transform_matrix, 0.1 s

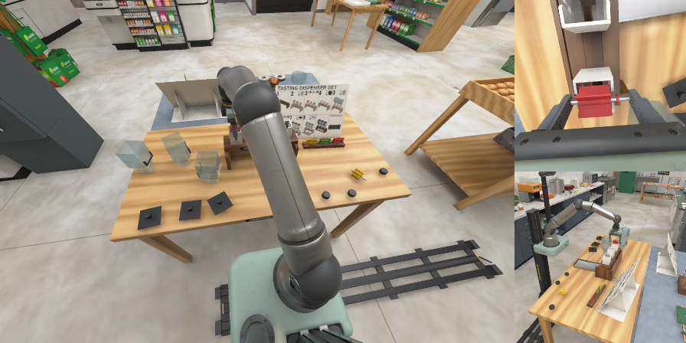R 663 140 220, 0 -1 -100, -100 0 0, 83. Base. Camera 6 138 741, 59 -10 -80, -16 -99 0
matrix: -0.002 -1.000 -0.001 0.663 -1.000 0.002 -0.007 0.140 0.007 0.001 -1.000 0.220; gripper: 0.083
base: 0.000 0.000 0.000

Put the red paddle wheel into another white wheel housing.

matrix: -0.002 -1.000 0.004 0.662 -1.000 0.002 -0.009 0.140 0.009 -0.004 -1.000 0.198; gripper: 0.073
